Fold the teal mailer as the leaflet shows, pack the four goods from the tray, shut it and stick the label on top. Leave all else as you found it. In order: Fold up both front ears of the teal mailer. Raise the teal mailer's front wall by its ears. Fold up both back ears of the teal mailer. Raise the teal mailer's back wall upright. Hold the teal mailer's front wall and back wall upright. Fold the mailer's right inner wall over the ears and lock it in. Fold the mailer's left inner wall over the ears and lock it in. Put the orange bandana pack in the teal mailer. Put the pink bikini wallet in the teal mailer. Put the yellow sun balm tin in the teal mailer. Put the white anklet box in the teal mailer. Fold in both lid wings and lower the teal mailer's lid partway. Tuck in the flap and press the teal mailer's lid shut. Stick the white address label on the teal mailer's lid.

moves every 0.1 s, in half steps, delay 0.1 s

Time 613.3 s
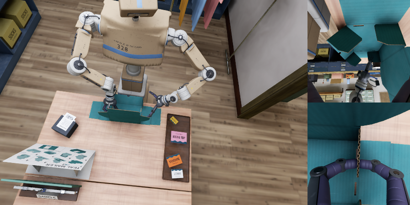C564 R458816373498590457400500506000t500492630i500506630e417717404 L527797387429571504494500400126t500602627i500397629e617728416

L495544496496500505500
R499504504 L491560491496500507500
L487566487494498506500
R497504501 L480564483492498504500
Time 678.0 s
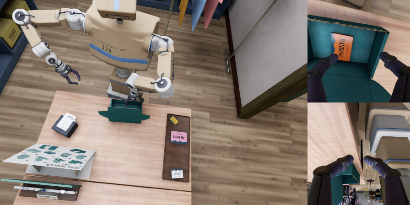C564 R396791423548587487526500597019t500482646i500517647e334705473 L505795385501600492598501520081t500549646i500452647e541698368

L627496479503454499500e635496526
L624498476500454500500e635494543
L621498471500456500500e634504560
L624498463501456498500
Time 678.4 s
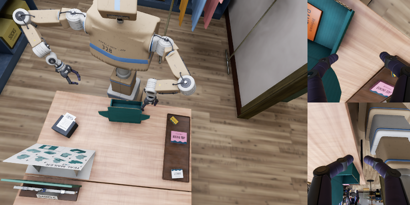C564 R396791423548587487526500597019t500482646i500517647e334705473 L532794380503600494585501552081t500549646i500452647e571697374

L623500455501454498500
L617504446500454500500
L610506436498454499500
L603508427499456497500
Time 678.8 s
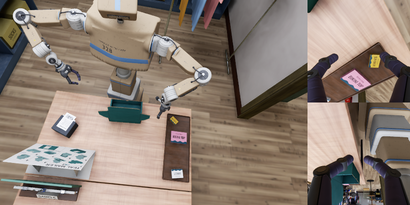C564 R396791423548587487526500597019t500482646i500517647e334705473 L558795369504600496563500578081t500549646i500452647e595699390

L595510418499456497500
L587510411499456497500e484502480
L578512404499456497500e461502458
L571512401498456499500e447508444
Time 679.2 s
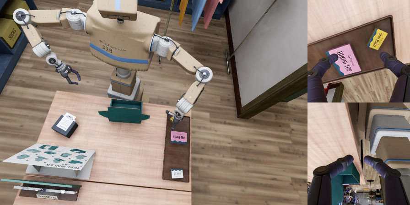C564 R396791423548587487526500597019t500482646i500517647e334705473 L579798350506600499533499594081t500549646i500452647e597700393

L553510417496464499500
L538508437497474497500
L520504465497484497500
hold
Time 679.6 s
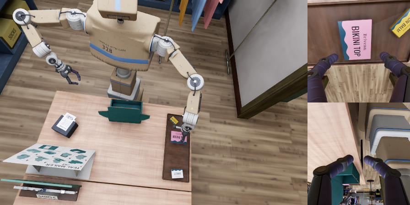C564 R396791423548587487526500597019t500482646i500517647e334705473 L590801334506600500509500600081t500549646i500452647e586703382

hold
hold
hold
hold
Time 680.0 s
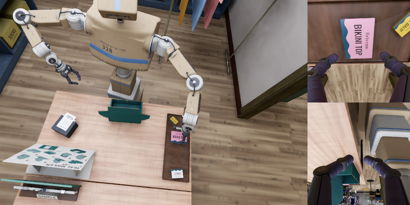C564 R396791423548587487526500597019t500482646i500517647e334705473 L590801333507600499508500600081t500549646i500452647e585704382

L495498503
L495496503
L497496503
hold
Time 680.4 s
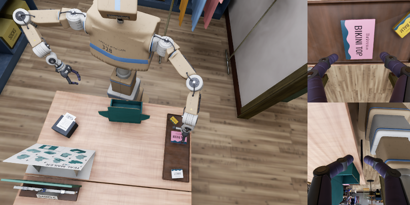C564 R396791423548587487526500597019t500482646i500517647e334705473 L590801333507600499508500600081t500549646i500452647e585704382

hold
L499528504t500503500i500497500
L499558504500502500500t500511500i500489500
L499568504i500489500
L499564504
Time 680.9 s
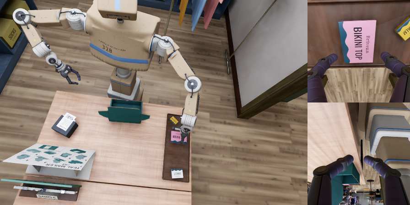C564 R396791423548587487526500597019t500482646i500517647e334705473 L589807333507600499509500600088t500553646i500448647e583708380

L499552504
L501538504
L501520504
L499504502500500500500
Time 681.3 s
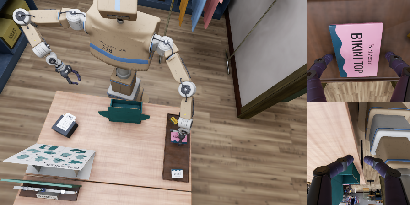C564 R396791423548587487526500597019t500482646i500517647e334705473 L589820334507600499509500600103t500560646i500441647e578717379

hold
hold
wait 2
L501496504
L503496505
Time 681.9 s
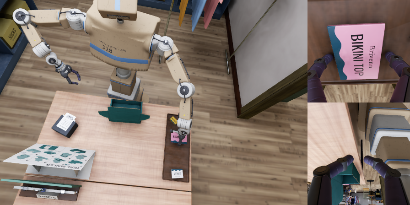C564 R396791423548587487526500597019t500482646i500517647e334705473 L589821333507600499509500600103t500560646i500441647e576718379

hold
hold
hold
Lt500493500i500505500
hold
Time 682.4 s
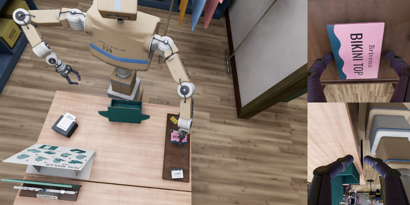C564 R396791423548587487526500597019t500482646i500517647e334705473 L590821334507600499509500600103t500560646i500441647e577718379

Li500505500
Li500505500
Li500505500
Lt500499500i500505500
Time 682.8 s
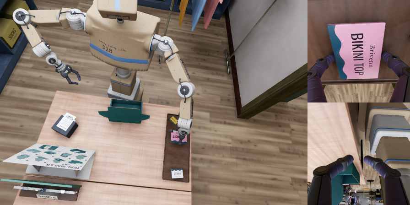C564 R396791423548587487526500597019t500482646i500517647e334705473 L590821334507600499509500600090t500553646i500447647e577718379

Lt500498500i500505500
Lt500499500i500501500
Lt500497500i500506500
Lt500493500i500512500
Lt500490501i500517500
L499492502
L499468502t500488500i500517499
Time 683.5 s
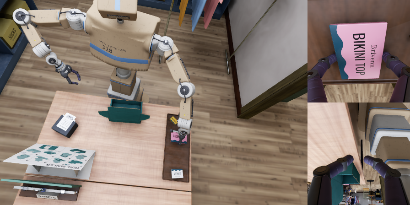C564 R396791423548587487526500597019t500482646i500517647e334705473 L590821334507600500509500600084t500552646i500451647e577718379

L498442506500502500500t500487500
L489424520500508500500
L473422537500514500500t500488500e554434528
L449436563500526500500
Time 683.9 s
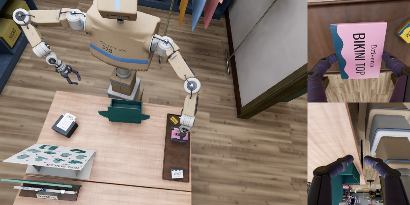C564 R396791423548587487526500597019t500482646i500517647e334705473 L588808336507600499513500599084t500552646i500452647e584710381

L429458586502538501500
L420470594502544501500
L414472594502544501500
L412472593502544501500
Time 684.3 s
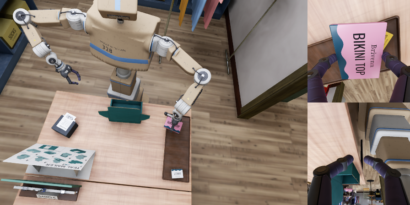C564 R396791423548587487526500597019t500482646i500517647e334705473 L573800354507600496541501591084t500552646i500452647e595701391

Re501502498 L409474590502546501500e491488491
L404476584502546501500e468488468
L401480576504544501500e449490451
L392482571504544501500e421496434
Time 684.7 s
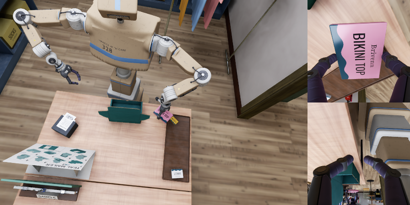C564 R396791423548587487526500597019t500482646i500517647e334706473 L552794372506600494569501572084t500552646i500452647e594699389

L387486559502544501500e399494428
Re499496496 L382490549502544501500e375496427
L378494537502544501500e358494438
L377500520502544501500e352486457
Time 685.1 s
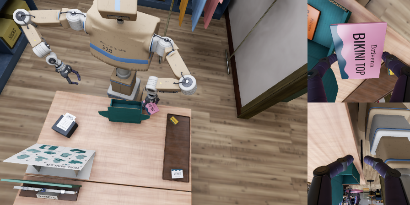C564 R396791423548587487526500597019t500482646i500517647e334706473 L528792383504600493589500546084t500552646i500452647e572698374

L375504509502544501500e361492475
L379506497502544501500e383502490
L381508490501544503500e399506500
L405508487499536502500
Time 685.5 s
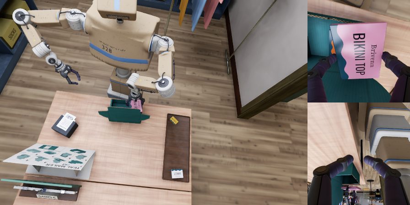C564 R396791423548587487526500597019t500482646i500517647e334705473 L500794384502600493599499513084t500552646i500452647e542696368

L430506489499526502500
L462502494499514502500
hold
hold
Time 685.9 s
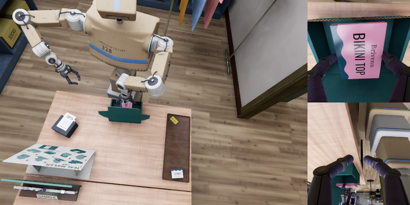C564 R396791423548587487526500597019t500482646i500517647e334706473 L487795382501600493600499497084t500552646i500452647e528698369

L504496501499500502500
L503500499
L501514485
L501532473
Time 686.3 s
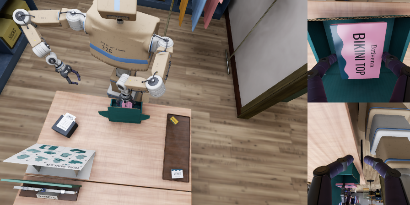C564 R396791423548587487526500597019t500482646i500517647e334706473 L487796381500600493600500497084t500552646i500452647e529698369

L502550475
L501564484499498502500
L502568494
L502566501e487544508
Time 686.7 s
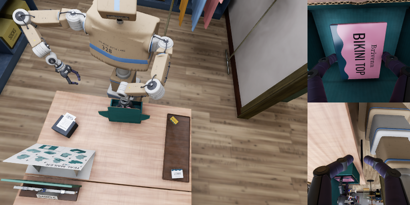C564 R396791423548587487526500597019t500482646i500517647e334706473 L486808376500600493600500498084t500552646i500452647e529706369

L503550503
L504532501
L504514501
hold
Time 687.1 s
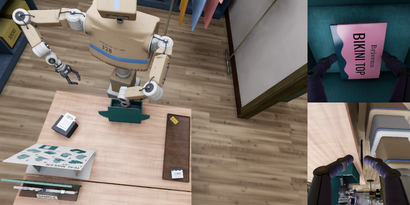C564 R396791424548587487526500597019t500482646i500517647e334705473 L486818376500600493600500498084t500552646i500452647e527714371

hold
Lt500494500i500508500
Lt500501500i500501500
L501498503t500502500i500498500
L501494503t500504500i500496500
L501468503t500506500i500493500
L504440501
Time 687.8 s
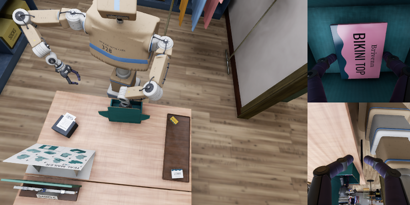C564 R396791423548587487526500597019t500482646i500517647e334705473 L486817376500600493600500498091t500555646i500448647e527714371

L503422503t500501500
L508414507500502500500
L532424519501506498500
L561438525501512498500e546448494
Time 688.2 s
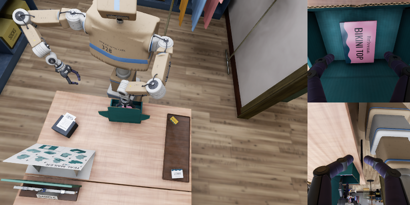C564 R396791423548587487526500597019t500482646i500517647e334705473 L487801377499600492600501496098t500558646i500443647e530703369

L593464512500520500500
L618486493500526500500
L627496486500528500500
L629498486498528499500
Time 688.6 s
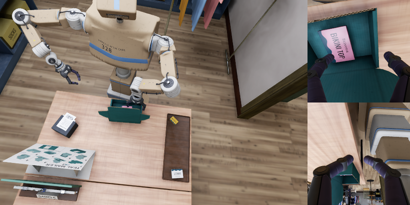C564 R396791423548587487526500597019t500482646i500517647e334705473 L508794378498600492598501480098t500558646i500443647e549696368

L629500486498528499500
L627502486498528499500e645512570
L627506486498528499500e636516585
Re501502496 L625508485498528499500e617526598
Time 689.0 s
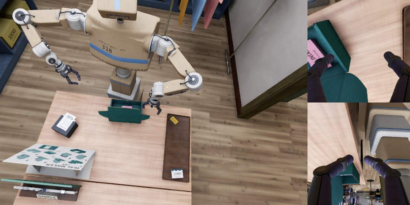C564 R396791424548587487526500597019t500482646i500517647e334705473 L536795374495600492592501460098t500558646i500443647e581697379

L625510485499528497500
L627512486499530497500
L627514486498530499500
L618514487498528499500
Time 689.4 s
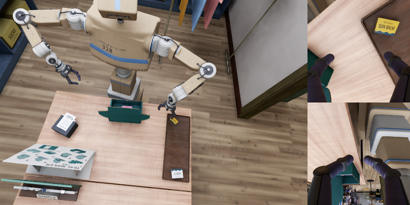C564 R396791423548587487526500597019t500482646i500517647e334705473 L564798371494600492581501441098t500558646i500443647e604701401

L601512489498524499500
L575508491498518499500
L541504497
hold
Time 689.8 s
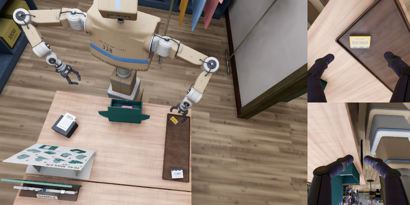C564 R396791423548587487526500597019t500482646i500517647e334705473 L583801368492599493571501430098t500558646i500443647e610703414

hold
hold
hold
hold
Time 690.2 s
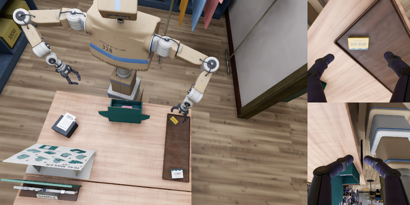C564 R396791423548587487526500597019t500482646i500517647e334705473 L584801368492599493571500430098t500558646i500443647e611703414

L498498499
hold
hold
hold
L501528504500502500500t500493500i500511500
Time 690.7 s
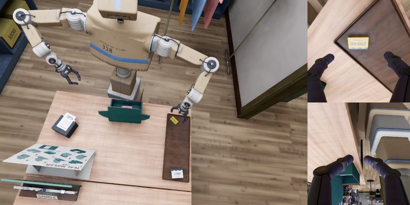C564 R396791423548587487526500597019t500482646i500517647e334705473 L584801368492599493571500430098t500558646i500443647e610703414

L501558504500504500500
L501566503i500505500
L502562501498502499500t500495500i500504500
L501554503498502499500t500502500i500504500
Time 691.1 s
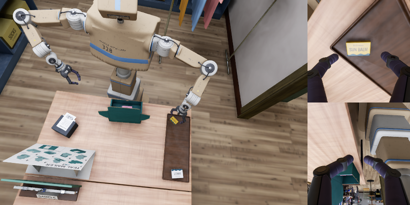C564 R396791423548587487526500597019t500482646i500517647e334705473 L584811368492599493570501428083t500551646i500452647e608705409

L501542504t500498501i500510500
L499520504t500497500i500501500
L499504502t500498500i500501500
Lt500497499i500496500
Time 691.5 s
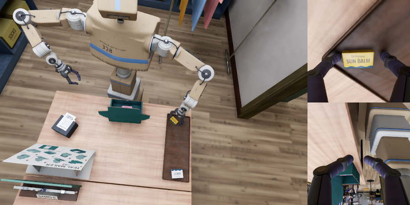C564 R396791423548587487526500597019t500482646i500517647e334705473 L584821368492599493569500428074t500549647i500458647e605708404

Li500496500
Lt500496500i500504500
Lt500496500i500505500
Lt500495500
Lt500495500i500505500
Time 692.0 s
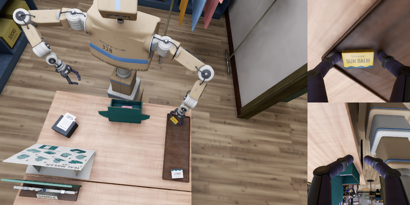C564 R396791423548587487526500597019t500482646i500517647e334705473 L584821368492599493569500428068t500544646i500459646e605708404

Lt500495500i500505500
Lt500495500i500505500
Lt500495500i500505500
Lt500499500i500502500
Lt500496499i500508499
Lt500492499i500514498
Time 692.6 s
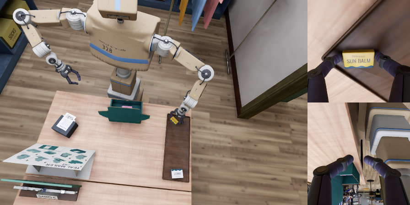C564 R396791423548587487526500597019t500482646i500517647e334705473 L584821368492599493569500428058t500538646i500463646e605708404

Lt500490498i500516497
Lt500489498i500516497
L499492502i500516497
L499468502
L497442503
L477428507
